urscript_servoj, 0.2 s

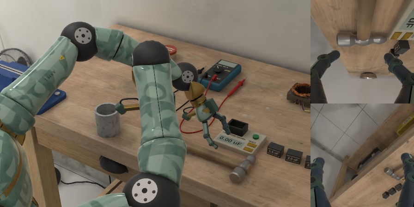R joints 110 5 -67 84 103 -115 -4, 353 58 1108, 0 0 -100, 0 100 0, 83, tips 0 -50 96, 0 49 97. L joints -47 142 24 78 -17 34 34, 542 234 957, 43 -39 -81, 71 71 3, 50, tips 0 30 96, 0 -30 97. Torso joints 328. Camera 233 -713 1691, 14 83 -54, 98 -18 -3
servoj([1.9240, 0.0787, -1.1641, 1.4723, 1.8003, -2.0097, -0.0741]) # right
rq_move(0) # right
set_thumb([0.000, -0.050, 0.096]) # right
set_index([0.000, 0.049, 0.097]) # right
servoj([-0.8282, 2.4731, 0.4117, 1.3642, -0.2933, 0.5885, 0.5898]) # left
rq_move(102) # left
set_thumb([0.000, 0.030, 0.096]) # left
set_index([0.000, -0.030, 0.097]) # left
set_torso([0.328])

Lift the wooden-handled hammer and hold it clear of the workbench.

servoj([-0.8691, 2.4810, 0.4165, 1.3493, -0.2894, 0.5666, 0.5844]) # left
rq_move(198) # left
set_thumb([0.000, 0.013, 0.093]) # left
set_index([0.000, -0.006, 0.092]) # left
